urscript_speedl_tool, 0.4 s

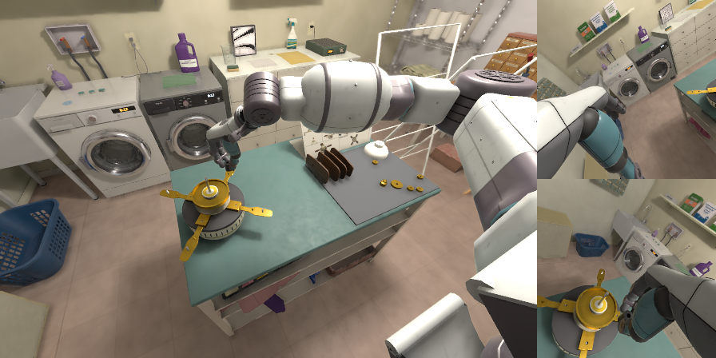R -125 413 465, -1 100 1, -85 -2 53, 11, tips 21 41 153, 30 74 154, 5 71 155. L -591 127 59, 0 100 0, 42 0 -91, 119, tips 21 14 152, 30 -130 154, 6 -130 154. Base. Head -25 46. Camera 685, 0 72 69, 100 0 0

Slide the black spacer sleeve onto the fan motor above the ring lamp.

speedl(in_tool([0.109, 0.110, 0.006, -0.01, 0.01, -0.14]), a=5) # right
rq_move(255) # right
set_thumb([0.000, 0.000, 0.000]) # right
set_index([0.000, 0.000, 0.000]) # right
set_middle([0.000, 0.000, 0.000]) # right
speedl(in_tool([0.000, 0.000, 0.000, 0.00, 0.00, 0.00]), a=5) # left
rq_move(0) # left
set_thumb([0.000, 0.000, 0.000]) # left
set_index([0.000, 0.000, 0.000]) # left
set_middle([0.000, 0.000, 0.000]) # left
set_base([0.000, 0.000, 0.000])
set_head([0.00, 0.00])
